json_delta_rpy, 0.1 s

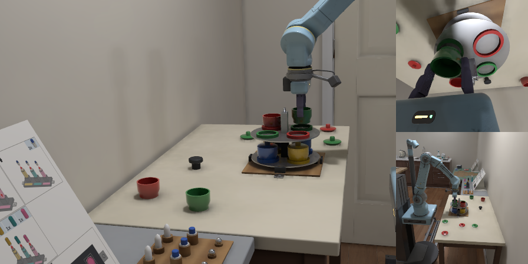R 417 -2 1002, 0 -1 -100, 0 100 -1, 52. Base. Camera 266 1329 1287, 31 -92 -24, -95 -30 -6

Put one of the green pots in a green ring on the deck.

{"arm": {"position": {"x": 0.5, "y": 0.1, "z": -3.2}, "grip": 0.59}}
